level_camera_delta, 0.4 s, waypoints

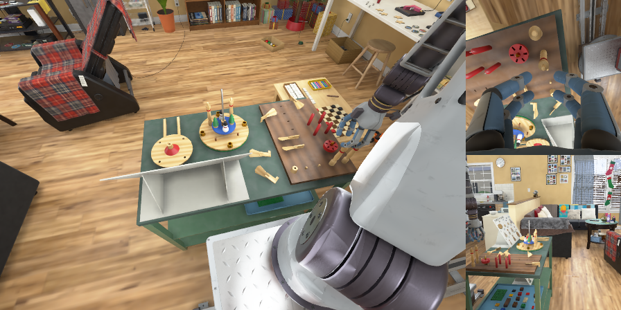R 411 512 424, -9 100 1, -2 1 -100, 34, tips 18 -25 146, 18 25 146, -18 24 146, -18 -25 146. Base. Camera 703, 0 82 57, 100 0 0

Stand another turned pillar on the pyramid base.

R503550499500502499501t500501500i500499500m500499500r500500500 B500500500
